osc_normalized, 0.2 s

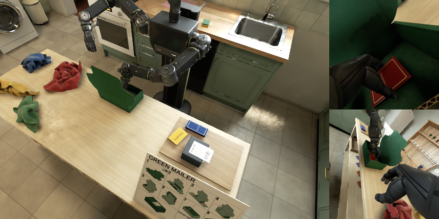R 312 -478 1002, 9 10 -99, 67 73 14, 35, tips 12 15 105, 18 63 105, 4 63 105, -11 63 102, -23 66 92. L 463 -161 838, 0 0 -100, -100 3 0, 71, tips 13 2 106, 17 -82 106, 3 -82 105, -11 -82 102, -23 -79 90. Base. Camera 1031 438 1769, -53 -25 -81, -48 88 5

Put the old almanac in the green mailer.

[0.000, 0.000, 0.000, 0.000, 0.000, 0.000, 0.12, 0.000, 0.000, 0.000, 0.000, 0.000, 0.000, 0.000, 0.000, 0.000, 0.000, 0.000, 0.000, 0.000, 0.000, 0.000, 0.000, 0.000, 0.006, 0.000, 0.000, 0.000, -0.77, 0.006, 0.071, -0.007, 0.000, -0.038, -0.006, 0.000, -0.031, 0.000, 0.000, -0.019, 0.000, 0.001, -0.006, 0.000, 0.000, 0.000, 0.000]
